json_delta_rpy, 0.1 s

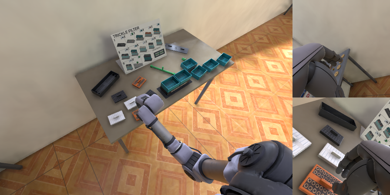R 499 -304 853, 1 0 -100, 97 -24 0, 18, tips 15 30 124, 22 63 125, 5 63 125, -11 40 66, -27 38 59. L 502 409 1070, 29 21 -93, -91 -25 -34, 96, tips 15 12 123, 26 -105 124, 5 -106 125, -16 -106 122, -40 -102 103. Base. Head -46 57. Camera 208 -50 1577, 38 -39 -84, -72 -70 0

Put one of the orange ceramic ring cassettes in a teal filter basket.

{"right": {"position": {"x": -0.4, "y": 1.0, "z": -1.8}, "grip": 0.22}}
